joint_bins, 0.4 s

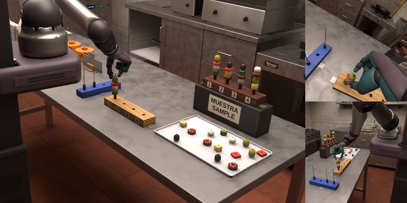R joints -77 72 -61 139 145 61 -86, 388 139 135, -2 21 -98, 99 10 0, 13, tips 15 27 124, 16 64 125, 7 45 63, -10 43 56, -22 42 51. Torso joints 859. Base. Camera -319 -1090 657, 54 74 -41, 82 -57 5

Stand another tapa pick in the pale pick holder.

109 118 125 126 124 111 142 24 128 133 127 128 123 127 127 127 135 128 126 135 128 126 134 127 128 128 128
